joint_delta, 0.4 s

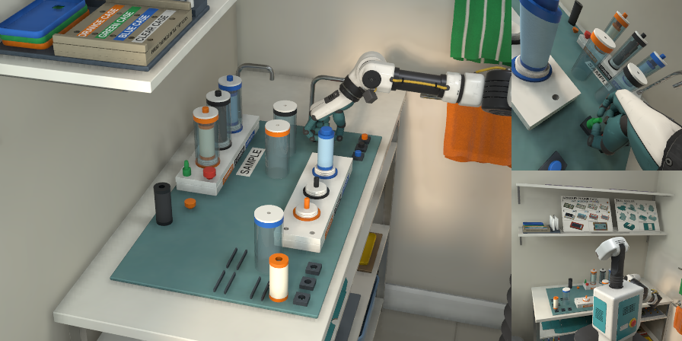R joints 17 58 77 64 -58 -13, 489 -590 857, 3 0 -100, 100 1 3, 4, tips 17 33 103, 18 62 104, 6 43 72, -10 40 65, -21 39 58. Torso joints 320. Base. Camera 745 1261 1889, -4 -86 -51, -100 5 -1

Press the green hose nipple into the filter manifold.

R498489490493509491513t500491503i498508504m500500502r500501500l500500501 B500500500
